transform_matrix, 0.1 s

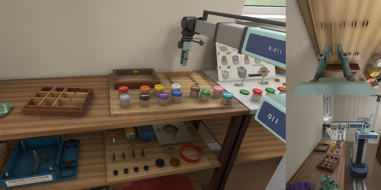R 115 -744 102, 0 0 -100, 7 100 0, 22. Base. Camera 641 277 487, -23 -84 -49, -97 24 4
matrix: -0.998 0.067 -0.001 0.115 0.067 0.998 -0.002 -0.744 0.001 -0.002 -1.000 0.102; gripper: 0.022
base: 0.000 0.000 0.000

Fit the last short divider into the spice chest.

matrix: -0.998 0.069 -0.006 0.113 0.069 0.998 -0.004 -0.745 0.006 -0.005 -1.000 0.095
